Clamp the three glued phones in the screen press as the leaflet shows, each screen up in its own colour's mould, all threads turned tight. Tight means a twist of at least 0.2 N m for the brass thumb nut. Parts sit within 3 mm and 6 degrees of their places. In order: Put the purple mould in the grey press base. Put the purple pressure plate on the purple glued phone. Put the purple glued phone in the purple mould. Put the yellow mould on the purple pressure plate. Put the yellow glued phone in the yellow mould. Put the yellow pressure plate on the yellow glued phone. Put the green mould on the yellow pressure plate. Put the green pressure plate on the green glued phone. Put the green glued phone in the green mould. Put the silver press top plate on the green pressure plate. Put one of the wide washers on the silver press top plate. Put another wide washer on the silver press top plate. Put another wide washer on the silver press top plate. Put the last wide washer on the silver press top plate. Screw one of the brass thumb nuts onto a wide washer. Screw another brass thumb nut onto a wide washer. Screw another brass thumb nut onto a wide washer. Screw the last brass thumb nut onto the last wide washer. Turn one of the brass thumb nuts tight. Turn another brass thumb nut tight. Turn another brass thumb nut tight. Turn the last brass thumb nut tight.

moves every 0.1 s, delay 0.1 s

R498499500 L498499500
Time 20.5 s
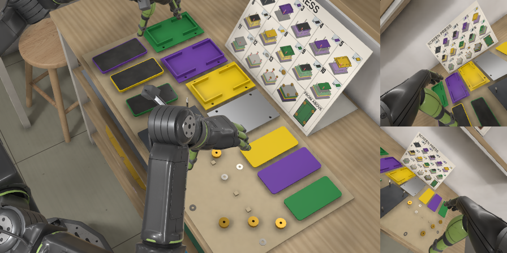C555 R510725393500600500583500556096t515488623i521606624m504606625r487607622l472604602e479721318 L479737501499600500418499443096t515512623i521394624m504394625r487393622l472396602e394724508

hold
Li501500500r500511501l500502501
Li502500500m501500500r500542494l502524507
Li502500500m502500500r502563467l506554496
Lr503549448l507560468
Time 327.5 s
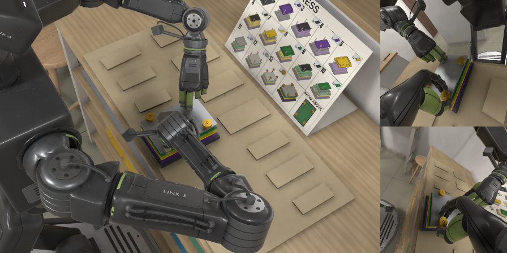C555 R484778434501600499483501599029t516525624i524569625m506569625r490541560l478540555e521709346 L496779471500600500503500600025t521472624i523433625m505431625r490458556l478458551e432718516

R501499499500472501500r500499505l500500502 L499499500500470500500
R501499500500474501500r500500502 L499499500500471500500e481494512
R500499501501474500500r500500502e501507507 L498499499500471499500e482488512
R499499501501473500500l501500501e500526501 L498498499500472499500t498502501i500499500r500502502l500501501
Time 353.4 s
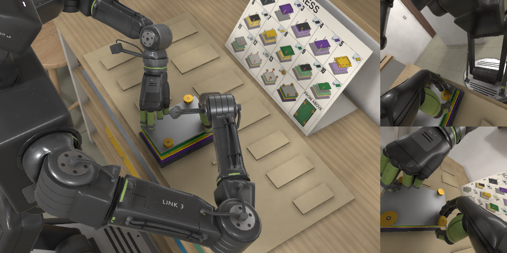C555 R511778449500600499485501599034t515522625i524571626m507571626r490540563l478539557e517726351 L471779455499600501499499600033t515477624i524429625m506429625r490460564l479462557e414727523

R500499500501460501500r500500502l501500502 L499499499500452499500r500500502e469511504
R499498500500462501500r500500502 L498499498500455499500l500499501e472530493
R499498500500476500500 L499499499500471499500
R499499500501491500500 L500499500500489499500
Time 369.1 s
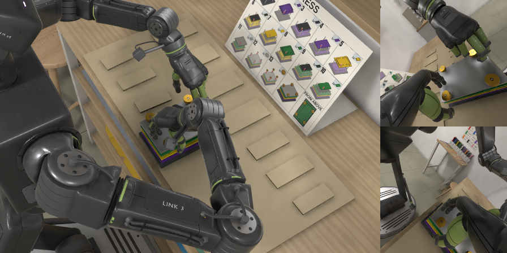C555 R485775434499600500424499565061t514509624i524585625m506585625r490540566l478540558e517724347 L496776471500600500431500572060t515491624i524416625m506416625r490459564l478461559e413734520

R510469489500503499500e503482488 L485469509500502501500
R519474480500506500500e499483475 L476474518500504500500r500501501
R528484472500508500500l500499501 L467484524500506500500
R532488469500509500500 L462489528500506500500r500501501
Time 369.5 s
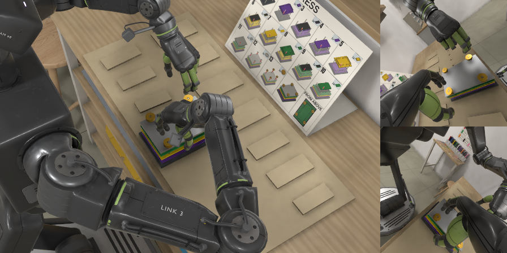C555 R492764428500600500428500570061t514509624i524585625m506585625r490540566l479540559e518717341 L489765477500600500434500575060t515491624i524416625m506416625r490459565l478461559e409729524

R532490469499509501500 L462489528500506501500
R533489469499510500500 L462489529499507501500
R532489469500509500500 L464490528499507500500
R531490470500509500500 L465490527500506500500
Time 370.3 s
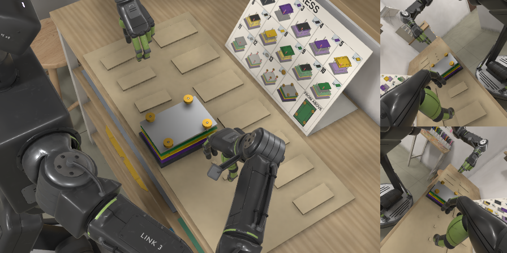C555 R518756403499600500448500585061t514509624i524585625m506585625r490540566l479539560e508709315 L459757499500600500449500586060t515491624i524416625m506416625r490460566l478461559e377717531

R502499497 L497499502
L499499500
hold
hold
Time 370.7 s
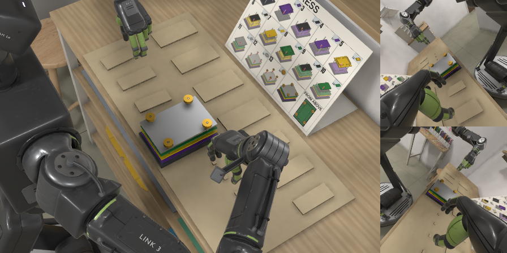C555 R519756402500600500449500586061t514509624i524585625m506585625r490540566l479539560e507709314 L458757500499600500449500586060t515491624i524416625m506416625r490460566l478461559e375716531

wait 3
R499499500
hold
hold
R499511500t501506500i500495500m500495500 L499511500t500494500i500505500m500505500
R498522501t501513500i500488500m500488500 L499523498t500487500i500512500m500512500
R497525507500499500500i500488500m500488500e504506507 L502526492500499500500t500492500i500508500m500508500
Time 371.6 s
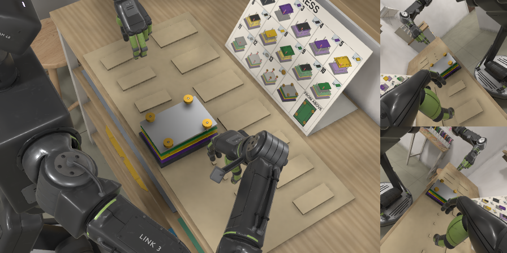C555 R519758402500600500449500586058t515511624i524583625m506583625r490540566l479539560e507709314 L458759500499600500449500586058t515490624i524417625m506417625r490460566l478461559e375717531

R497521516500497500500t500505500i499498500m500499500 L504521484500497500500t500490499i500504500m500504499r500500499
R495513527500495500500t501516497i499493499m500494498r500500498l500501498 L506513474501495499500t500498500i500503500m500503500r500499500
R492507535500494500500t500501500i500498500m500498500r499500500l501500500 L508507466501494499500t500498500
R492503539500493500500t501511498i499491499m500491499r500500498l501500499 L509504463500493500500t501490498i499506499m500506499r500500499
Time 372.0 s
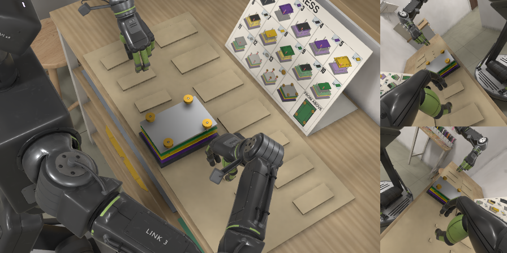C555 R518767409500600500445500584035t515524623i523573625m506574625r490540565l478539559e511713320 L460768493499600500445500584037t515478624i524426625m506426625r490460566l478461559e377721530

R492502538500493500500t499494501i500501500m500502501r500500501l500500501 L509503463500493500500t500499500i500501500m500501500r500501500
R492502538501494499500t499495502m500502501 L509503463500493500500t500492499i500504500m500505499r500500499l501500499
R492503539501494499500t499493502m500503501e511504541 L509503462500493499500t499505501i501498501m500498501r500500501l501500501
R492503539500493500500 L509503462500493499500
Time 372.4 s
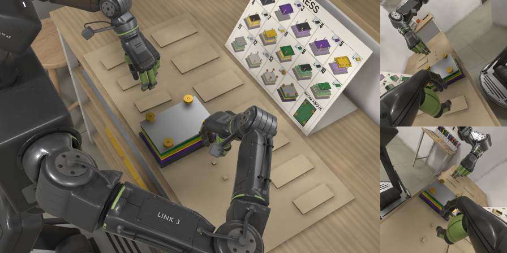C555 R515769426500600500437500578031t515525624i523570625m506571625r490540566l479539559e517718337 L464770477499600500437499578028t515474623i523431625m506431625r490460566l479461559e384726529

R493503538500493500500 L509503463500493500500t500505501l500500501
R493505536501494500500 L509505464500493500500i500499500
R493507532501494499500 L508507467500494499500
R495513520 L504514479
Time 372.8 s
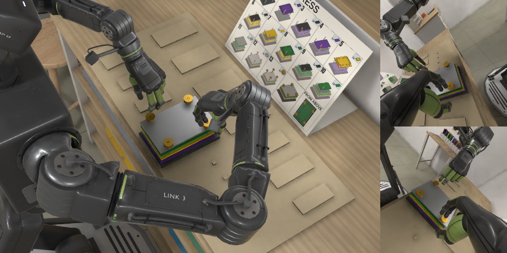C555 R512771444499600500429500571034t515523625i523571625m506572625r490540566l478539560e520720356 L469772461499600500429499571034t515478624i524429626m506429625r490460566l479461560e395734525

R497518508 L501519490500498500500
R498513501500499500500 L500513497
hold
R499499500501500500500
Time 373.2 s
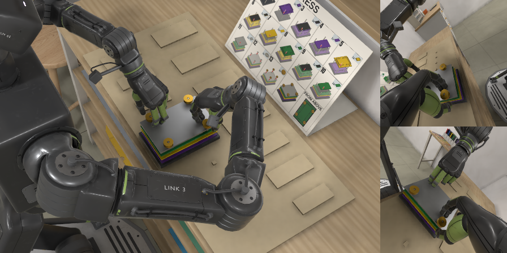C555 R511778449500600499427500568034t515523625i523571625m506572625r490540566l478539560e519724363 L470779455499600500426499568034t515478624i524429625m506429625r490460566l479461560e398739522

hold
R500499499
hold
hold
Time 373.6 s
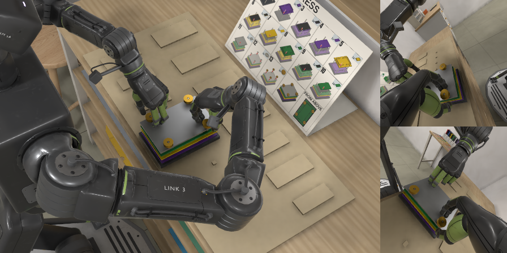C555 R511778450500600500427500568034t515523625i523571625m506572625r490540566l478539560e519724363 L470779455499600500426499568034t515478624i524429625m506429625r490460566l479461560e397739522

hold
R499499499500501500500t500507500i500496501m500495500 L499498499500501499500t500495500i500505500m500505500
R500499499500502500500 L499497499499502499500
R500500499500503500500t500506500i500495500m500495500 L499498499499504500500t500495500i500506500m500505500
R500499499500505500500t500505500i500493500m500495500 L500499499500505500500t500496500i500506500m500505500
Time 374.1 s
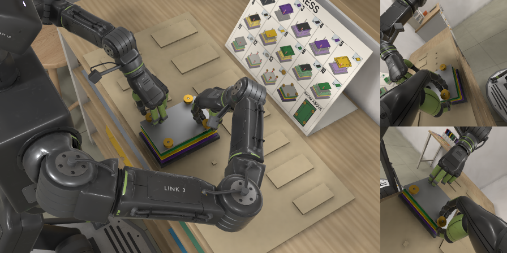C555 R511778449500600500427500569028t515526625i523569626m506569625r490540566l478539560e519724362 L470778455500600500427500569029t515475624i524431626m506431625r490460566l479461560e397739522

R499499499500507500500t500500499i500494500m500495500 L500499499500506500500t500496500i500501500m500505500
R499499499500508499500t501506498i500496499m500497499 L499499500500508500500t500496500m500500499
R499499498500509499500t503522492i498490496m500491495r500500498l501500498 L499499500500510500500t501487496i498509497m500506497r500500498l500500499
R500499498500511500500t505535485i497484493m499484492r500500497e501496492 L499499499500511500500t502476491i498516495m500513494r500500497l500500497
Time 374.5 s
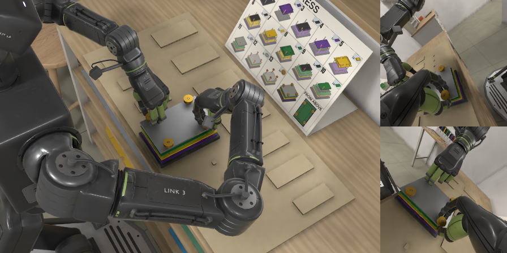C555 R511778450500600500435500576021t514529624i524564626m506565626r490540566l478539560e519724360 L470778455500600499435501576021t515471625i524434626m506435626r490460566l479461560e398738522

R500499499500511500500t506538482i497481492m499482491r500500497l501500497 L499499499501511500500t502475489i498518494m499515494r500500497l501500497
R499498500500511500500r500500497 L499498499500511500500t502475490r500500497
R499498500500511500500i497481493m499482492r500500497l501500498 L498498499500511500500t501471488i496517494m500515494r500500497l501499498
R500498500500511500500t509536482r500500497l500500498 L499498499500511500500t501468485i496518493m501516493r500500497l501500498
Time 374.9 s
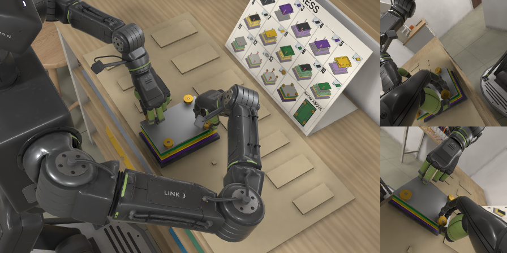C555 R511778449500600500448500585017t512532623i524563625m506564625r490540562l479539557e519723356 L470778455500600500448500585016t517468624i525437625m505437625r490460563l479461557e401736523

R500498500500511500500r500500497l500500498 L498498499500511500500t501464482i496520492m500518491r500500497l500500498
R499499500500511500500 L498498499500511500500r500500497l500500498
R499499500500511499500t511536483i496480492r500501497l500501498 L498498499500511500500t499465483i496521492m500517492l500500498
R499498500500512499500 L498498499500512500500t498465483r500499498l500499498
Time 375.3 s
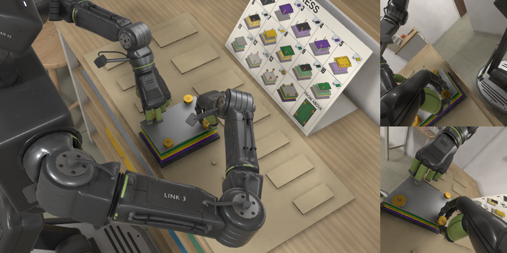C555 R511778449499600500462500593016t510533623i525563625m504563625r490540559l479539554e519722354 L471778455500600500462500593015t519468624i524437625m504439624r490460559l479460554e403736522

R499498500500512500500 L498498499500512500500
R499499499500511500500t514536482r499501499l500501499 L498498499500511500500
R499499499500511500500 L497498499501512500500t494466483r500499499l500499499
R499499499500511500500 L497498499501512500500
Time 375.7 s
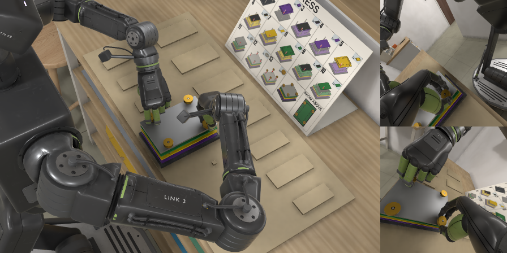C555 R511778449500600500479500598015t509533623i524563625m504563625r490541557l478541552e519722352 L471778455501600499478501598015t522467624i524437626m504439625r490459558l478459552e406736522

R497498499500511500500t515535482i496479491r500502499l500501499 L498498500500511500500
R497498500500511499500 L499498500500510501500t492466483r499499499
Re501498501 L499498500501507500500
R497498500500502500500t517535482i494479491m501486493 Le504496501
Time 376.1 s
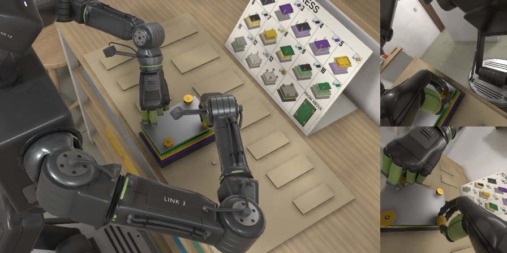C555 R511778449500600500495500600012t508535623i526563625m504561624r490543556l478542551e518723350 L470778455500600499494501600014t522467624i524437625m504439625r490458557l478458551e410735521

Lt491466483i497518493r500499499
Rt519535482i494478491 L501498501500500500500
hold
Rt515527489i496483494m500489495 Lt497474489i497512495m501514493
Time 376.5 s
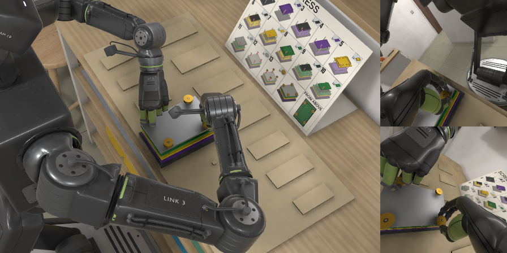C555 R511778449500600500497500600013t508534623i526563625m505561624r490543556l478542551e519722350 L470778455500600500497500600013t520467623i525441625m504437625r490457556l478458551e411734521

Rt505510497i498494498m500496498 Lt496491497i499504499m501505498
Rt500499500i500501500m500501500 Lt500501500i500499500m500499500
Rt500497500i500503500m500503500 Lt499503500i500497500m500497500
Rt501496500i500505500m500504500 Lt499505500i500496500m500496500
Rt505481501i501517500m501518501r500498504l501498502 Lt496518500i500483500m500483500r500502504l500501502
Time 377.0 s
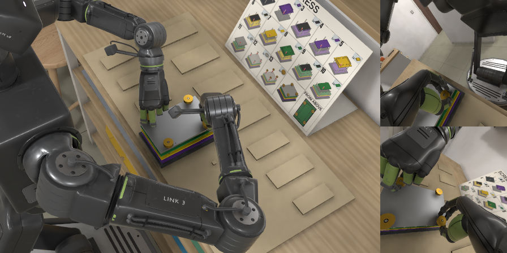C555 R511778449500600500497500600019t507531623i526566625m504564624r490543556l478542551e519722350 L470778455500600500497500600019t521469624i525437625m504434625r490457556l478458551e411734521

Rt508473500i498519500m502525500r500499503l500499503 Lt495523500i500476499m501478500r500501504l501502505
Rt506481501i498513500m502517500r500498506l501498505 Lt496516500i498481499m502486500r500502507l500501504
Rt503493500i498504500m501505500r500500504l500499503 Lt497507500i498493500r500501505
Rt500501500r500500504 Li499501501m501501500r500501505l500500502
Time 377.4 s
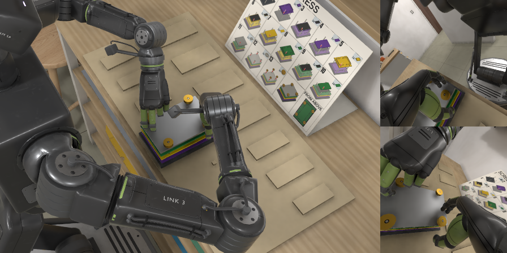C555 R511778449500600500497500600062t514508624i525584625m506586625r490541560l478540554e519722350 L470778455500600500497500600060t517490624i525415625m505415625r490459561l478460555e411734521

R499498499t500502500r500500502l500500502 L499498499r500500502
R499491499m500499500r500500502 L499491499r500500502
R500482498r500500502 L498482500l500500502
R501473491500498500500l501500502 L496474507500498500500
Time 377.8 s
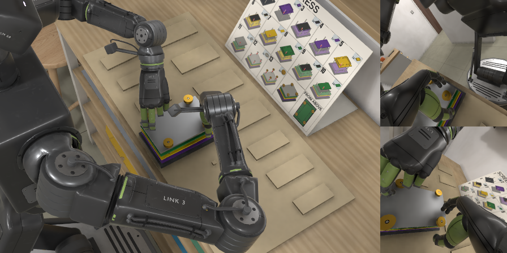C555 R511775449500600500497500600061t515509624i524584625m506585625r490541564l478540558e519721350 L470776455500600500497500600061t515491624i524416626m506416625r490460565l478460557e411734521

R502469482500495500500r500499501 L494469515500495500500l501500501
R504475470500491500500r500499501 L491475527500491500500
R506485459499487500500 L488484538500488500500l501501501
R507488454500486500500 L487488543500486500500
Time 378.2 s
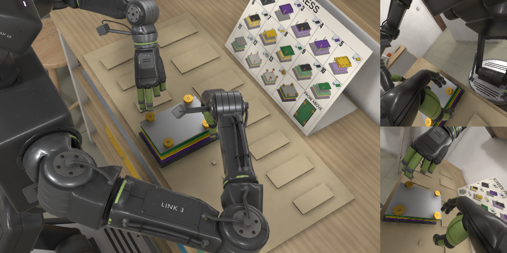C555 R512765439500600500487500599060t515509624i524584625m506584625r490540566l479539559e519715342 L468765465501600500487500599061t515491624i524416626m506416625r490460566l479460559e406728525

R507489453500486500500 L487489544500486500500
R508490454500486501500 L487490543500486500500
R508491455499486501500 L488490543500486500500
R507491456499486500500 L488490541500487501500
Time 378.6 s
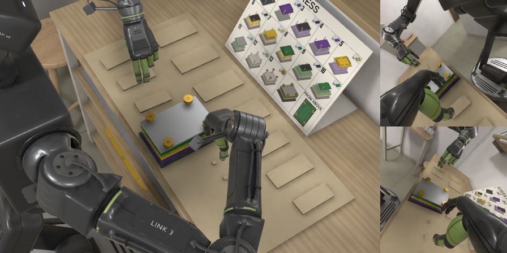C555 R516760419500600501466500594060t515509624i524584625m506584625r490540566l479540559e513711325 L462760484501600500466501594061t515491624i524416626m506416625r490460566l479461560e388722530

R507491459500487500500 L489491537500488501500
R505493469500491501500 L492493528500491500500
R503496479499494501500 L494495518500494500500
R502498489 L497497510
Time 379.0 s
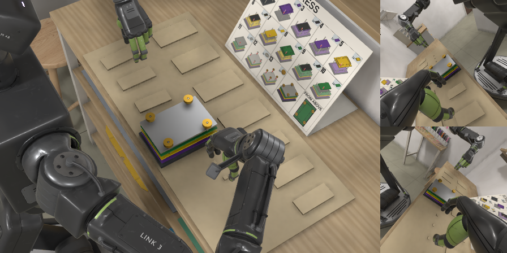C555 R518757403500600501451499587060t515509624i524584625m506584625r490540566l479540559e508708314 L458757499500600499451501587061t515491624i524416626m506416625r490460566l479461560e377716531

R501499497500499500500 L499498502500499500500
hold
L499499499
hold
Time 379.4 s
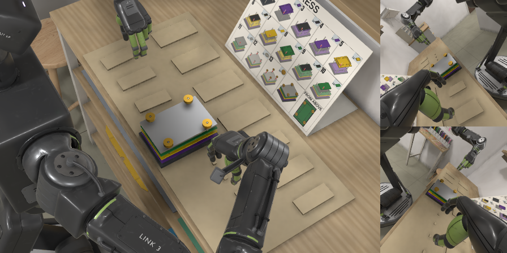C555 R519757402500600500449500586060t515509624i524584625m506584625r490540566l479540559e507708313 L458757500500600499449501586061t515491624i524416626m506416625r490460566l479461560e375715531

hold
hold
hold
hold
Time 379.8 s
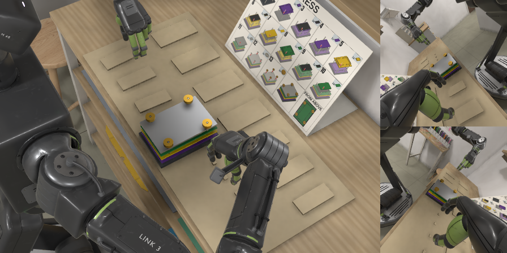C555 R519757402500600500449500586060t515509624i524584625m506584625r490540566l479540559e507708313 L458757500500600499449501586061t515491624i524416626m506416625r490460566l479461560e375715531

hold
hold
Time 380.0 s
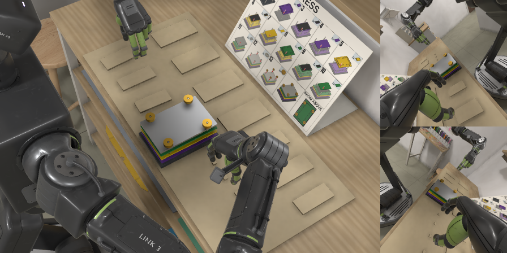C555 R519757402500600500449500586060t515509624i524584625m506584625r490540566l479540559e507708313 L458757500500600499449501586061t515491624i524416626m506416625r490460566l479461560e375715531

hold
hold
hold
hold
hold
hold
hold
hold
L499499500
done
